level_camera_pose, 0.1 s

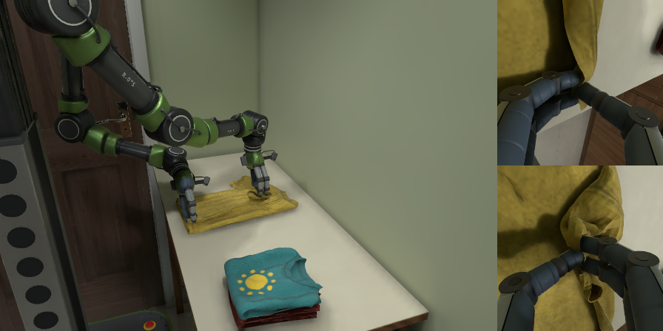R 32 603 1164, 21 84 -51, 32 -55 -77, 0, tips 0 -6 141, 12 6 144, -12 6 144. L -182 615 1018, 26 74 -62, 29 -67 -69, 0, tips 0 4 142, 12 -8 145, -12 -7 144. Base. Camera 649, -1 40 92, 100 2 0
R508651541521584449532445423000t500500500i500500500m500500500 L454654504526574438529433431000t500500500i500500500m500500500 B500500500

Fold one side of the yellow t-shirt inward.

R508653542522583448532444424000t500515492i500487494m500489494 L454655505526572436528430434000t500484492i500515493m500514494
